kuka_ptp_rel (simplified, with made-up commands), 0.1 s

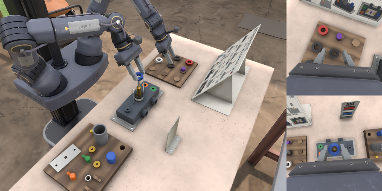R joints -6 35 47 92 -66 70 -111, 511 -6 198, 50 0 -87, 0 -100 0, 39. L joints -1 18 -11 113 -49 22 -136, 507 318 69, 49 13 -86, 27 -96 1, 54. Torso joints 436. Base. Camera 890 -570 806, -36 57 -73, 84 54 1

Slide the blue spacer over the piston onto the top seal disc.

R: PTP_REL {A1 -0.02, A2 0.27, A3 -0.25, A4 0.24, A5 -0.32, A6 -0.38, A7 0.33}
R: GRIP(27.7)
